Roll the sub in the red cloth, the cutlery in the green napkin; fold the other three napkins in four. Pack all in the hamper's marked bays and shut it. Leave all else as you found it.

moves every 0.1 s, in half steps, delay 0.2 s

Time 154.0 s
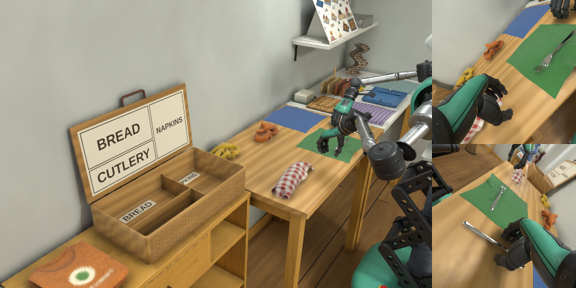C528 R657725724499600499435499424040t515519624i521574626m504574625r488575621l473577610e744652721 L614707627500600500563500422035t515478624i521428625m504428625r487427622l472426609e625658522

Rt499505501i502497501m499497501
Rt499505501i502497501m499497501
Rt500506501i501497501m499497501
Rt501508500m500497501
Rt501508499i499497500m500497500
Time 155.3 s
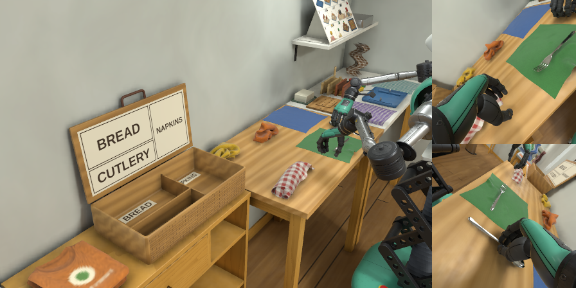C528 R657725724499600499435499424005t517541624i522562627m503560626r488575621l473577610e744652721 L614707627500600500563500422035t515478624i521428625m504428625r487427622l472426609e625658522

Ri499495498m500495498
Rt500501500i500496500m500496499
Rt500503499i500497500
Rt499505499i500497500m500496499
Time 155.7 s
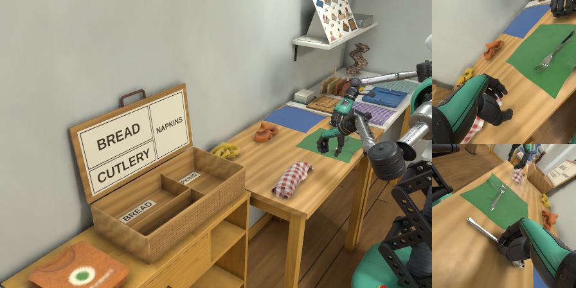C528 R657725724499600499435499424000t517541624i521556625m504554624r488575621l473577610e744652721 L614707627500600500563500422035t515478624i521428625m504428625r487427622l472426609e625658522

Rt499506498i500494498
R500498500t498505498i500494498m500499500
R500496500t500501500i500497499m501501500
R500492500t501499501i499498499
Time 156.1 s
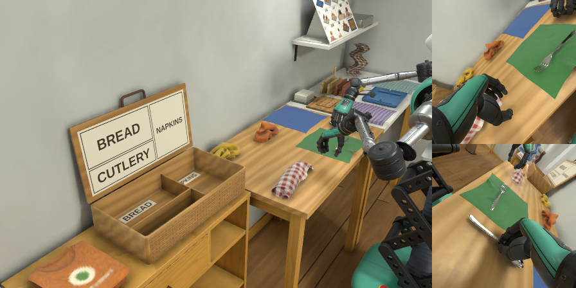C528 R657725724499600499435499424000t516543623i521554625m504551623r488575621l473577610e744652721 L614707627500600500563500422035t515478624i521428625m504428625r487427622l472426609e625658522

R500490500t501498501m500501500
R500488500t501499500
R500486500500504500500
R500486498500510500500
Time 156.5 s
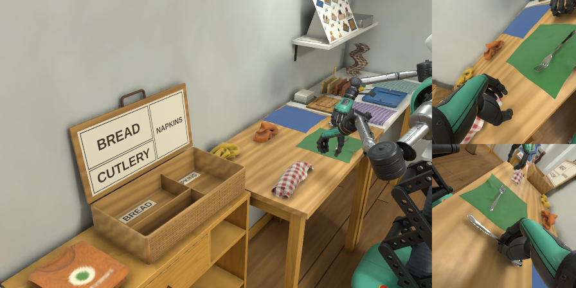C528 R657723724499600499435499424000t516541624i521553625m504552624r488575621l473577610e745651721 L614707627500600500563500422035t515478624i521428625m504428625r487427622l472426609e625658522

R498486494500512500500
R497484492500512500500
R495482490500512500500
R493482490500512500500
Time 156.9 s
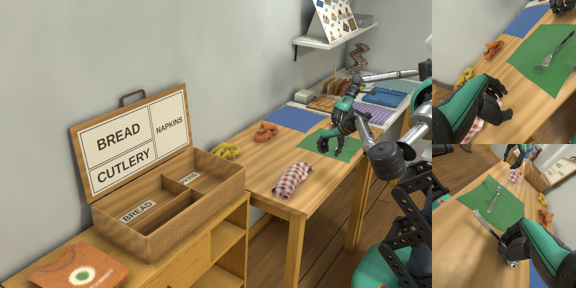C528 R656721724499600499430499429000t516540624i521553625m504553624r488575621l473577610e747650722 L614707627500600500563500422035t515478624i521428625m504428625r487427622l472426609e625658522

R496488494
hold
hold
R500508500
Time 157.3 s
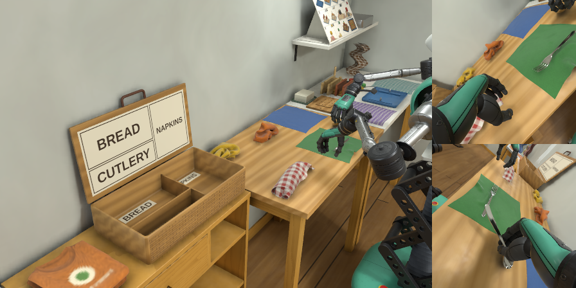C528 R655718722499600500426499433000t516540624i521553625m504553624r488575621l473577610e749649722 L614707627500600500563500422035t515478624i521428625m504428625r487427622l472426609e625658522

R502518500
R502522500
R502522500
R500522498
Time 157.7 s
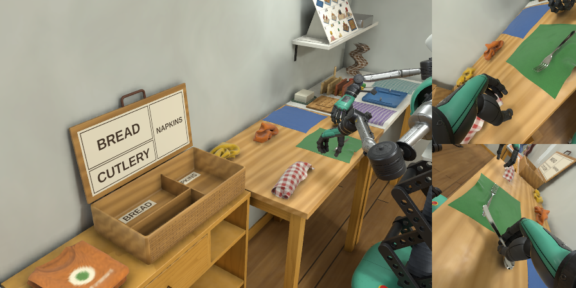C528 R656721723499600500426499433000t516540624i521553625m504553624r488575621l473577610e748650721 L614707627500600500563500422035t515478624i521428625m504428625r487427622l472426609e625658522

R500520498
R500512498
hold
R502500500
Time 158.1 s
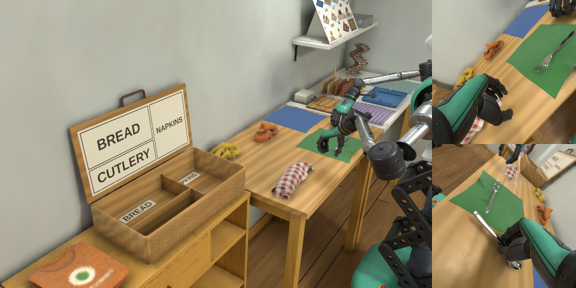C528 R656725722499600500426499433000t516540624i521553625m504553624r488575621l473577610e747651721 L614707627500600500563500422035t515478624i521428625m504428625r487427622l472426609e625658522

hold
hold
hold
Rt499492500i500508500m500508501r500487500l500488500
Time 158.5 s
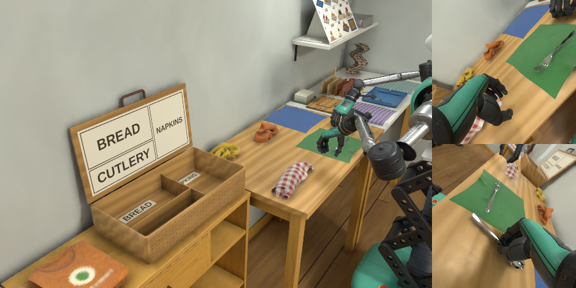C528 R656725722499600500426499433000t516540624i521553625m504553624r488575621l473577610e748651721 L614707627500600500563500422035t515478624i521428625m504428625r487427622l472426609e625658522

Rt499487500i500512500m500514501r500493500l500493500
Rt499483500i500518501m500517501r500502500l500502499
Rt499486500i500515501m500514501r500509500l500508499
hold
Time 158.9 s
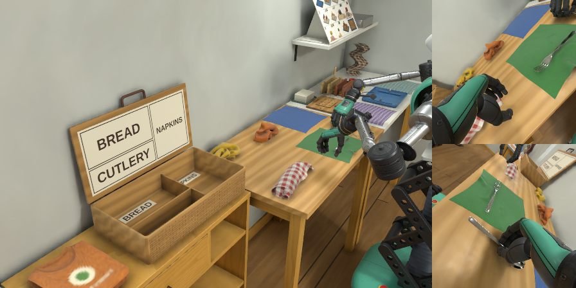C528 R656725722499600500426499433017t515531624i521562625m504563625r488567622l472569610e748651721 L614707627500600500563500422035t515478624i521428625m504428625r487427622l472426609e625658522

Rt500496500i500503500
hold
R500500498t500505500i500497500m500497500r500497500l500496500
R505500490500506500500i500495500m500494500r500495500l500494500
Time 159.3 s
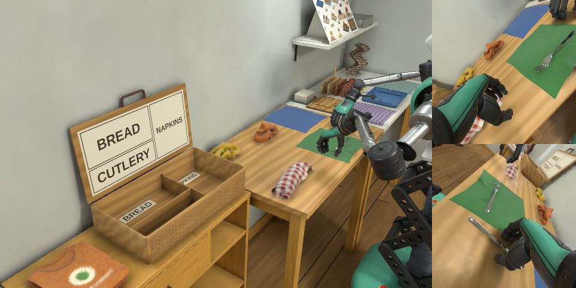C528 R656725722499600500426499433039t515520624i521574625m504574626r488575622l472576609e748651721 L614707627500600500563500422035t515478624i521428625m504428625r487427622l472426609e625658522

R512500479498510500500t500505500i500495500r500495500l500494500
R518498475498512500500t500504500i500495500m500495500r500495500
R518498475500512500500t501506499i500496499m500498499
R518498475500512500500t500500501i500498500m500499500
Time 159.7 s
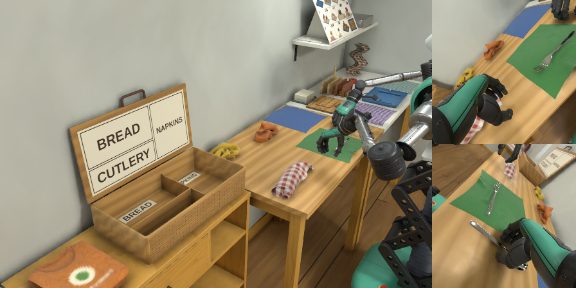C528 R658725719499600499422499438027t515526624i521568626m504568626r488569622l472570609e751651721 L614707627500600500563500422035t515478624i521428625m504428625r487427622l472426609e625658522

R518500473500512500500t500503500i500498500m500498500
R518500475500512500500t501510498i500494499m500496499
R516500475498512500500t500499500i501500500m499500500
R511498485i500502500m500502500
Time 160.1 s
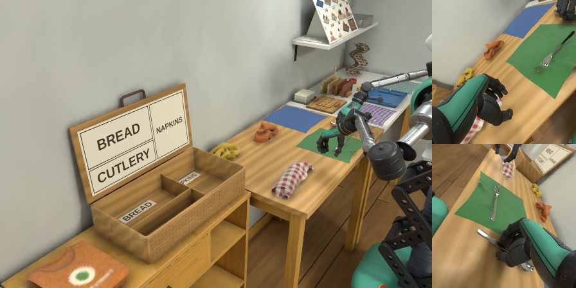C528 R662725713499600500416499446015t516533623i521563625m504564625r488567622l472569609e757649721 L614707627500600500563500422035t515478624i521428625m504428625r487427622l472426609e625658522

R504498494500504500500t499494501
hold
hold
R500500502t500503500i500499500m500498500r500497500l500497500
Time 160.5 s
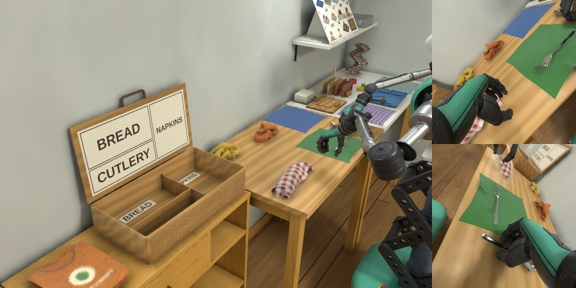C528 R663725711499600499414499448024t515527624i521566625m504567625r488567622l472569609e759648721 L614707627500600500563500422035t515478624i521428625m504428625r487427622l472426609e625658522

Rt500505500i500496500m500496500r500495500l500495500
Rt500505500m500496500r500495500l500495500
Rt500505500i500496500m500495500r500495500l500495500
Rt500504500i500496500m500495500r500495500l500495500
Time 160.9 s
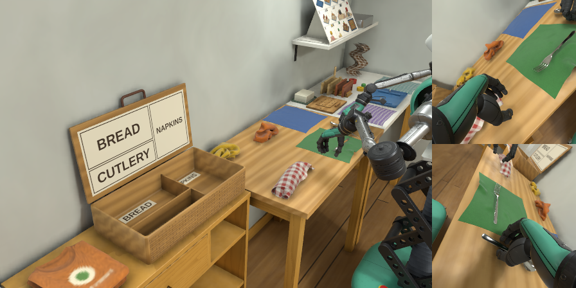C528 R663725712499600499415499448016t515532624i521563625m504563625r488563622l472565609e759648721 L614707627500600500563500422035t515478624i521428625m504428625r487427622l472426609e625658522

Rt500504500i500496500m500495500r500495500l501495500
Rt500504500i500496500m500495500r500495500l501495500
Rt500504500i500496500m500495500r500495500l500496500
Rt499500500i500496500m500500499r500495500l500496500
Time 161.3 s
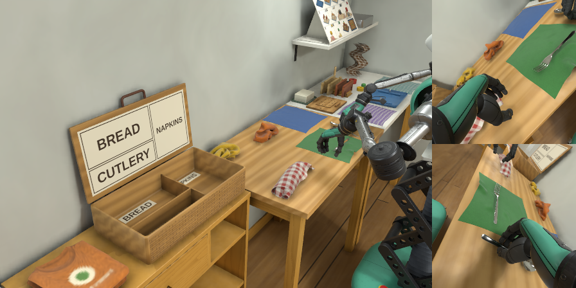C528 R663725712499600499415499448006t515536625i521558625m504557626r488556622l473558609e759648721 L614707627500600500563500422035t515478624i521428625m504428625r487427622l472426609e625658522

Rt500500499i500495500m500501499r500499500l500496500
Rt501508497i500498499m500498499r500498499
Rt501511497m500496500l500498500
Ri500499499m500497500
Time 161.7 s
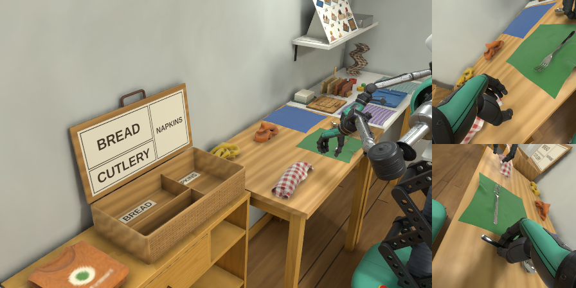C528 R663725711499600499415499448004t515536624i521555626m504556625r488554622l472554609e759648721 L614707627500600500563500422035t515478624i521428625m504428625r487427622l472426609e625658522

Rt500506499i500498499
Rt500504499i500498499m500498499
Rt500505498i500497499m500497499
Rt500507498
R500502500t500508497i500497499r500498499
R500498500t501509497i500496499m500497498
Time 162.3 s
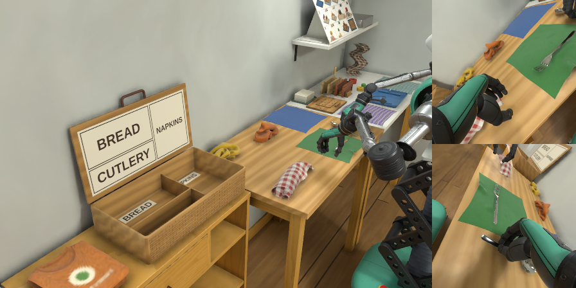C528 R663724711499600499415499448000t516542623i521554625m504555625r487553622l472553609e759648721 L614707627500600500563500422035t515478624i521428625m504428625r487427622l472426609e625658522

R500496500t501510496m500496498l500499500
R500492500t501511496i499496498
R500490500t501512496i499495498
R500488500500504500500t501507497i499495498l500501500
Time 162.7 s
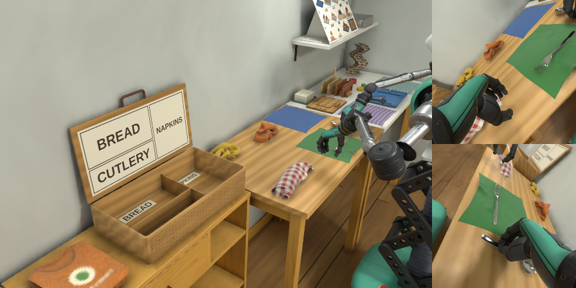C528 R663724711499600499415499448000t516543623i521553625m504554625r487552621l472552609e760648721 L614707627500600500563500422035t515478624i521428625m504428625r487427622l472426609e625658522

R498486498500506500500t501508497i500494498
R496484496500508500500t501509496i500493497m501498499
R494484494500510500500t502510496i500492497
R493482492500510500500t502511495i499492497m500497499r500499500
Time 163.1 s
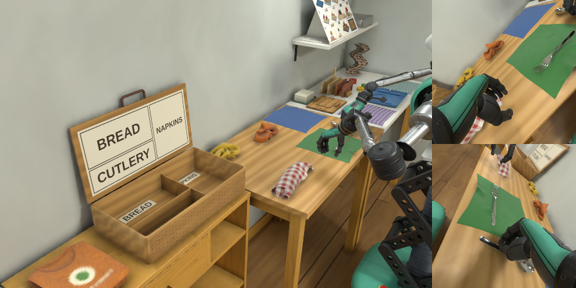C528 R662721711499600500413499451000t515546622i521555625m504552624r487552621l472553609e760647721 L614707627500600500563500422035t515478624i521428625m504428625r487427622l472426609e625658522

R491482493500508500500t502512495i499492497m500497499e500488504
R494488494500506502500t501509496i499493497m500498499
Rt500501500i500497499m500501500
Rt500496501i500499500m500502501r500501501
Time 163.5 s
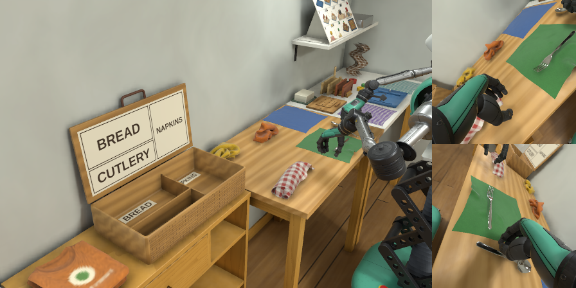C528 R661718710499600500410499456000t515546622i521555625m504551624r487551621l472553609e761645721 L614707627500600500563500422035t515478624i521428625m504428625r487427622l472426609e625658522

Ri500500501m500501501
R500500502i500499500
R501500514500498498500t500496500i500503500m500504500r500504500l500504501 L500500498
R502500524500494498500t500489501i500509500m500510500r500508500l499509501
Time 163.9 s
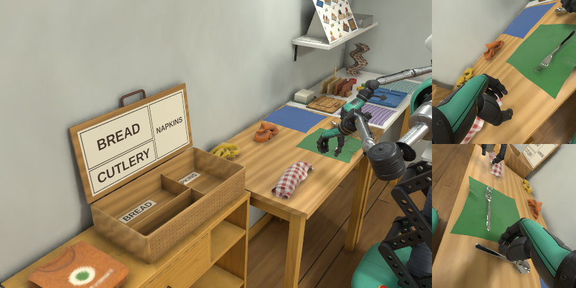C528 R661718710499600500410499457000t515542623i521555625m504553625r487552622l472553609e761645721 L614707627500600500563500422035t515478624i521428625m504428625r487427622l472426609e625658522

R500502530500494500500t500485501i500513500m500513500r500513500l500515500
R500504528500494502500t500487501m500511500r500509499
R500504524500494502500r500509500l501507499
R499504520500494500500l501504500
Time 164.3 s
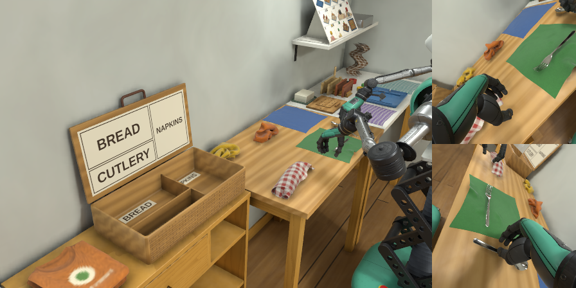C528 R661718715499600500411499454019t515530624i521565625m504564625r487562622l472565610e760645721 L614707626500600500563500422035t515478624i521428625m504428625r487427622l472426609e625658521

R499506514500494500500
R497506510500494500500
R497508508
R496508506
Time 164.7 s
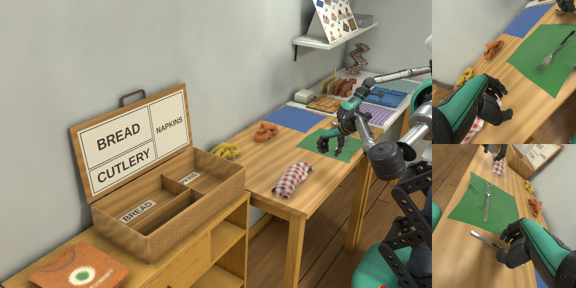C528 R661720719498600499414498450028t515525624i521568625m504568625r487569622l473571609e758646721 L614707626500600500563500422035t515478624i521428625m504428625r487427622l472426609e625658521

R496512502
R496516502
R498518502
R498518500
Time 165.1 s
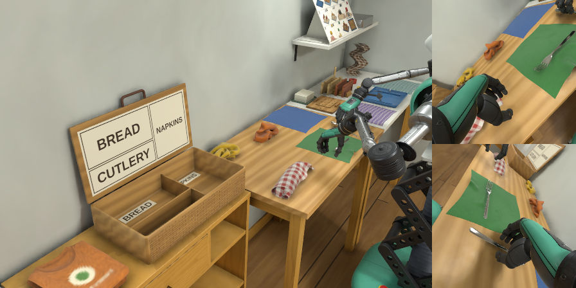C528 R660722720499600499414498449028t515525624i521568625m504568625r487569622l473571609e757648721 L614707626500600500563500422035t515478624i521428625m504428625r487427622l472426609e625658521

hold
R500504500
hold
hold
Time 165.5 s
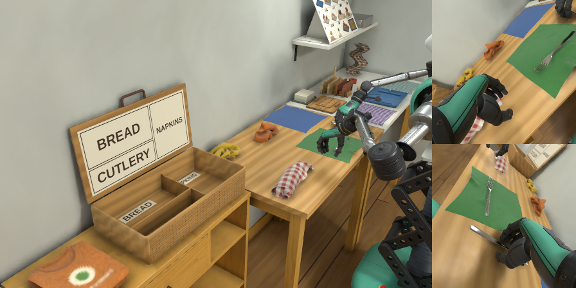C528 R660725720499600499414498449028t515525624i521568625m504568625r487569622l473571609e756649721 L614707626500600500563500422035t515478624i521428625m504428625r487427622l472426609e625658521

Rt500506500i500496500m500496500r500495500l500496500
hold
Rt500505500i500496500m500496500r500495500l500495500
Rt500504500i500496500m500496500r500495500l500495500
Rt500504500i500496500m500496500r500495500l500495500
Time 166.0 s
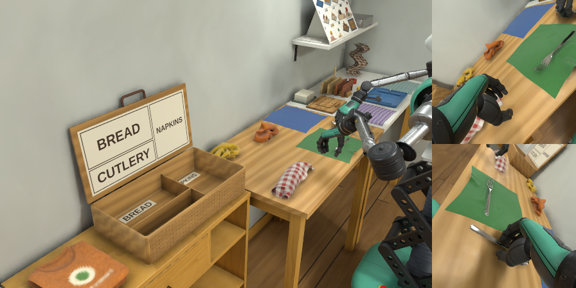C528 R660725720499600499414498449018t515531624i521564625m504564625r487564622l473567610e756649721 L614707626500600500563500422035t515478624i521428625m504428625r487427622l472426609e625658521

Rt500504500i500496500m500496500r500494500l500494500
Rt500504500i500495500m500496500r500494500l500494500
Rt500504500i500495500m500496500r500494500l500494500
Rt500504500i500495500m500496500r500494500l500494500
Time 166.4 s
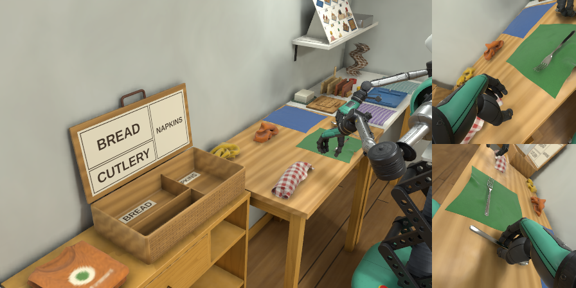C528 R660725720499600499414498449009t515535624i521559625m504559625r487557622l472559610e756649721 L614707626500600500563500422035t515478624i521428625m504428625r487427622l472426609e625658521

Rt500499500m500496500r500500499
Ri500500499m500496500
Rt500500499m500496500
Rt500505499i499498500m500501500l500498500
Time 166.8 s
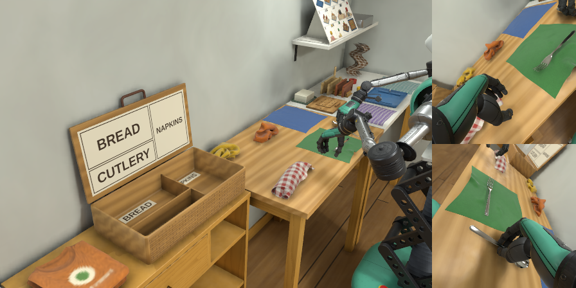C528 R660725720499600499414498449005t515534625i521556625m504554625r487555621l472553610e756649721 L614707626500600500563500422035t515478624i521428625m504428625r487427622l472426609e625658521

Rt501512497i499494499m500500499
Rt501517495i499490497m500497498r500499500
Rt501517494i499489496m500495498
Rt501513495l500501500
